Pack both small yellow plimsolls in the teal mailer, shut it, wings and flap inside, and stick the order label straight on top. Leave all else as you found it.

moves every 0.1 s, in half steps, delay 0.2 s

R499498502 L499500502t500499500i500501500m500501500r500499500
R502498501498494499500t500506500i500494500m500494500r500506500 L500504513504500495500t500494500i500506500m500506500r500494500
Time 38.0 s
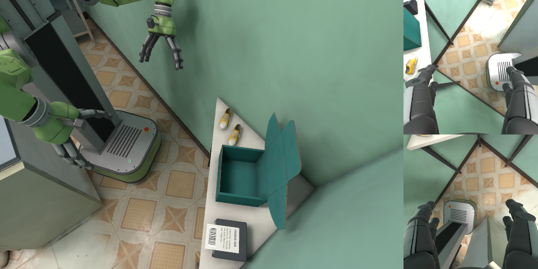C559 R431619315526595517483522404126t518426647i518574647m482574647r482426647e374589363 L467622401490585449407510535126t518574647i518426647m482426647r482574647e402585455

R506498499495484496500t500512500i500489500m500489500r500511500 L503510530508502489500t500488500i500512500m500512500r500488500
R510496497490474493500t500511500i500489500m500489500r500511500 L506520552517504480500t500489500i500511500m500511500r500489500
R515494496488462489500t500509499i500490499m500490499r500510499 L512532574526504472500t500491500i500511500m500511500r500489500
R519494494487454488500t500506500i500489500m500489500r500511500 L521548583532504467500t500494500i500511500m500511500r500489500
R519494494485450486500t500505500i500489500m500489500r500511500 L528562580535506463500t500495500i500511500m500511500r500489500
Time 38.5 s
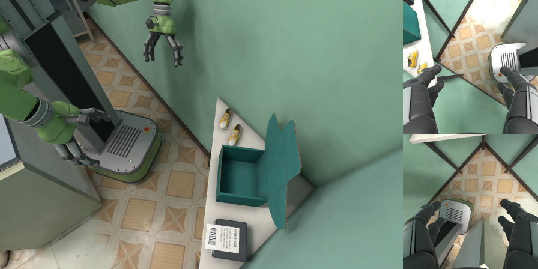C559 R432619314527595516498518402108t518438647i518562647m482562647r482438647e374589362 L469626410498590457409517539107t518562647i518438647m482438647r482562647e398586456

R519494494484450485500t500505500i500488500m500488500r500512500 L534572568536506465500t500495500i500511500m500511500r500489500
R519494494484450485500t500507500i500489500m500489500r500511500 L539574554537506467500t500493500i500511500m500511500r500489500
R519494494482450487500t500508500i500489500m500489500r500511500 L536564539532506474500t500492500i500511500m500511500r500489500
R519494494482448487500t500508500i500488500m500488500r500512500 L527548525523504480500t500492500i500512500m500512500r500489500
R521494496485448486500t500509500i500488500m500488500r500512500 L515530514512502487500t500491500i500512500m500512500r500488500
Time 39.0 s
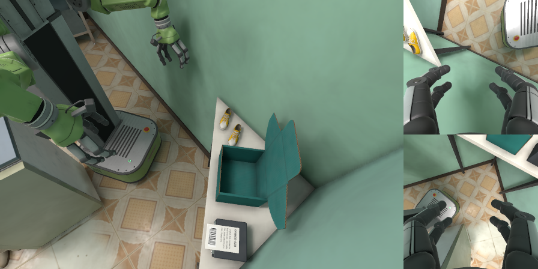C559 R438617313531593517545501411081t518448647i518545647m482545647r482455647e376589359 L478643429525596486419528551080t518551647i518455647m482455647r482545647e389592459

R518492496485450486500t500509500i500488500m500488500r500512500 L505512506t500491500i500512500m500512500r500488500
R518492496484450485500t500509500i500495500m500495500r500505500 Lt500492500i500505500m500505500r500495500
R518494496484450485500t500511500i500495500m500495500r500505500 Lt500489500i500504500m500504500r500495500
R518494496484450485500t500505500i500498500m500498500r500502500 Lt500495499r500498499
R520494497484450485500t500507499i500486497m500486497r500514497e507488490 Lt500493499i500514497m500514497r500486497e500502500
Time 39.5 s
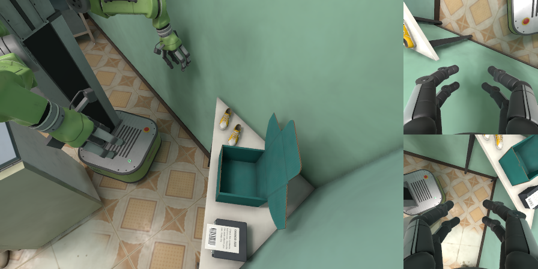C559 R444616311535592519580481443052t518463647i518530647m482530647r482470647e378588356 L481649432532595493422530554052t518538647i518470647m482470647r482531647e388594460

R518494499482448487500t500503500i500499500m500499500r500501500 Lt500497500i500501500m500501500r500499500
R517494500482450487500t500504499i500496499m500496499r500504499 Lt500496500i500498500m500498500
R517494500482450484500t500502500i500505501m500505501r500495501
R517494500482450484500t500502500 Lt500498500
R518496503482450484500
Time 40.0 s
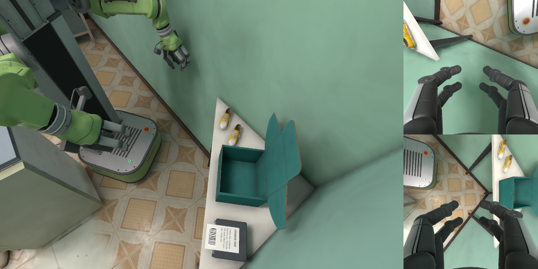C559 R449615311537590521593464490037t518471646i518524646m482524646r482476646e381586353 L481649432532595493422530554040t518529646i518474646m482474646r482526647e388594460

R516496505481450486500i500502500m500502500r500498500
R514496508479450484500
R513496510480452483500
R510496513480452483500
R508498513479452482500
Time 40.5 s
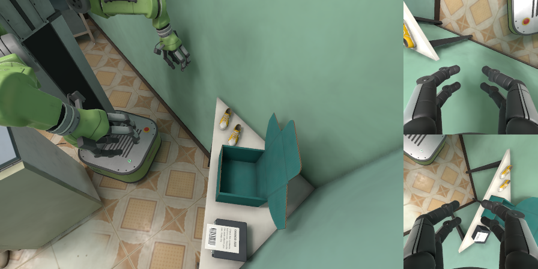C559 R454614312539589523580454540039t518472646i518528646m482528646r482472646e382585352 L481649432532595493422530554039t518528646i518472646m482472646r482528647e388594460

R504498515479452482500
R501500516478452483500
R500500517478454483500
R498500519478454483500
R496502519478452483500
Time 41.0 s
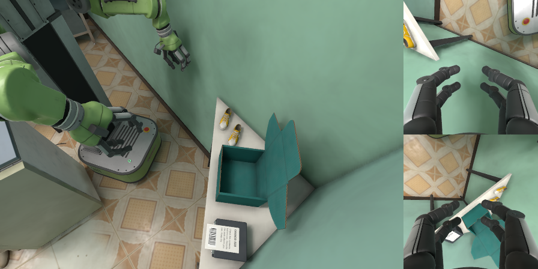C559 R456614315543587524545456578040t518472646i518528646m482528646r482472646e381585354 L481649432532595493422530554039t518528646i518472646m482472646r482528647e388594460

R494502518477452480500
R493502520477454480500
R493502520476454482500
R490502520476454482500e489514512 Le500498500
R490502520476454482500e490526510 Le500496500
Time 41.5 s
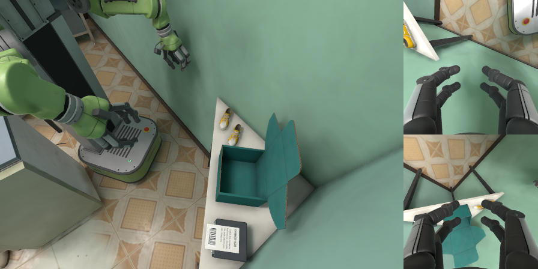C559 R455614320546585525499472596040t518472646i518528646m482528646r482472646e377586358 L481649432532595493422530554039t518528646i518472646m482472646r482528647e388594460

R490504520478454483500e491526508 Le500496500
R490504520478452483500
R491504518478454483500
R491502518479458482500
R492502517484464485500
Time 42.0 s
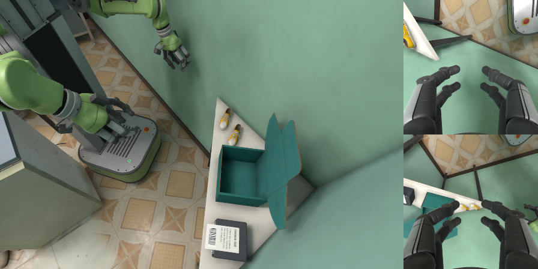C559 R453615326548583528455497589040t518472646i518528646m482528646r482472646e374590361 L481649432532595493422530554039t518528646i518472646m482472646r482528647e388594460

R493502512487474490500
R497502508492484494500
hold
hold
hold
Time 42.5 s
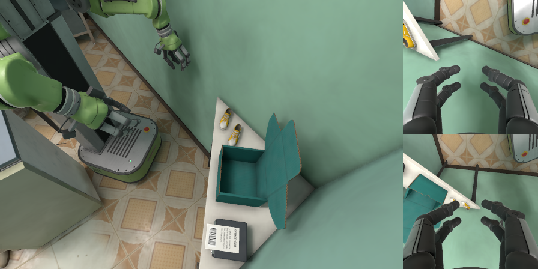C559 R452616329550582530434513574040t518472646i518528646m482528646r482472646e373594363 L481649432532595493422530554039t518528646i518472646m482472646r482528647e388594460

B502498501
B509492504
B518484508
B527476512
B535469516
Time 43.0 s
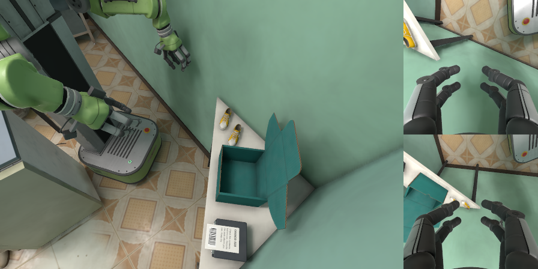C559 R453615328550581530434513574040t518472646i518528646m482528646r482472646e374594361 L482648431532594493421531553039t518528646i518472646m482472646r482528647e389594458

B541464518
L504502495502500501500 B546460520
L500500500 B548458522
R499498502 B549458522
B548459521
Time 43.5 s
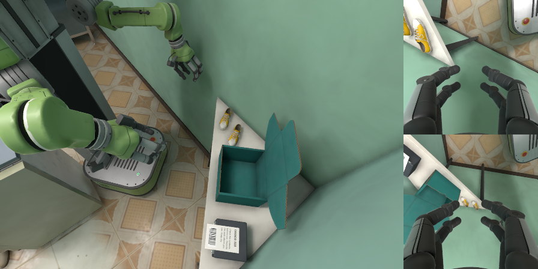C559 R475616309547581533429513569040t518472646i518528646m482528646r482472646e391594340 L497649413532595496418530548039t518528646i518472646m482472646r482528647e400594438

B545461520
B540465519
B534470516
B527477512
B518484508
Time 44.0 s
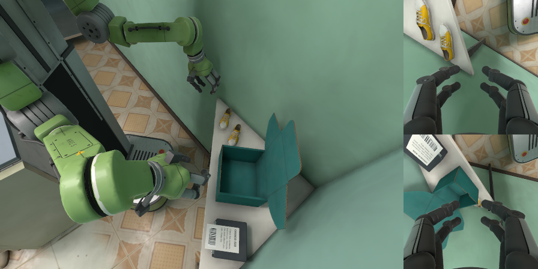C559 R500616290544581537424512564040t518472646i518528646m482528646r482472646e415594314 L514649396532595499414530542039t518528646i518472646m482472646r482528647e416594412

B509492504
B503493502
B502485505
B505471510
B508458513
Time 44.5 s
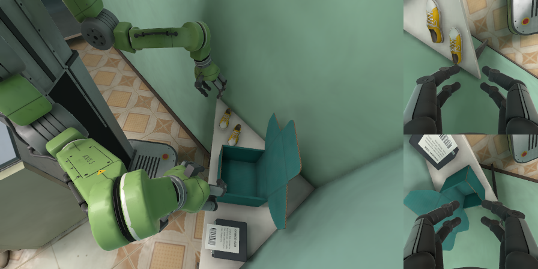C559 R507615285544582538422513562040t518472646i518528646m482528646r482472646e424594303 L518649391532595499413530539039t518528646i518472646m482472646r482528647e422594401

B510451515
B510450515
B509455514
B507466511
B504480507
